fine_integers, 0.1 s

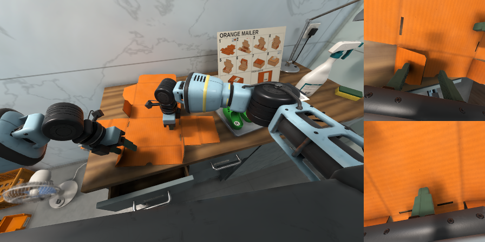R 534 -9 15, 1 -1 -100, 100 -10 1, 0. L 416 169 64, 8 -34 -94, -10 -94 33, 62. Base. Head -8 50. Camera 177 -11 481, 64 -9 -77, -14 -99 0
53401,-921,1518,23193,21030,-1,0,41556,16943,6379,27940,-1280,1319,6168,0,0,0,-1385,8724

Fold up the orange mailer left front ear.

53297,-823,833,23242,21044,-63,0,41913,20263,6354,29427,-1433,2266,5580,3,-17,0,-1386,8724
